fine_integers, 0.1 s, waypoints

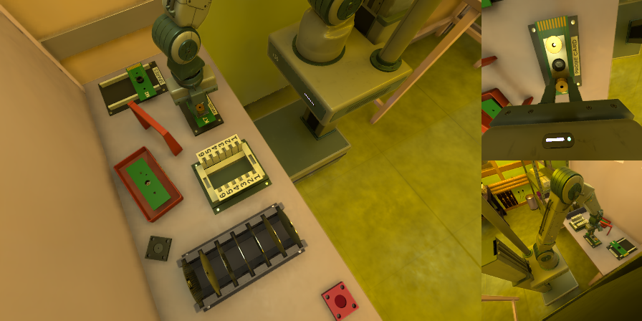R 486 36 908, 0 -1 -100, -100 7 0, 22. Base. Camera 546 428 1440, -15 -35 -93, -88 47 -4
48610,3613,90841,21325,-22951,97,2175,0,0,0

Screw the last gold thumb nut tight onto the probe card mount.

48777,3722,90943,17751,-25881,165,0,-27,1,3
